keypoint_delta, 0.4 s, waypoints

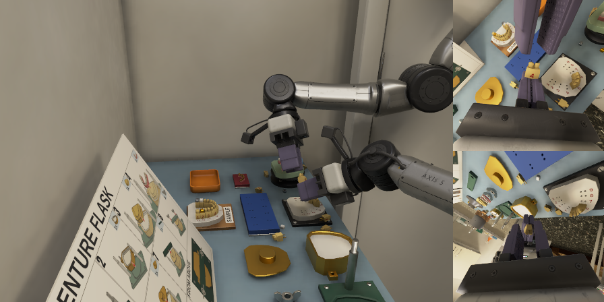R 141 365 772, 13 76 -63, 40 54 74, 21. L 165 404 724, -73 54 42, 67 41 62, 1. Base. Camera 501, 0 39 92, 100 1 0

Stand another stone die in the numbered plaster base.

R497504496505499498506498498 L506504496494493498500497503 B500500500
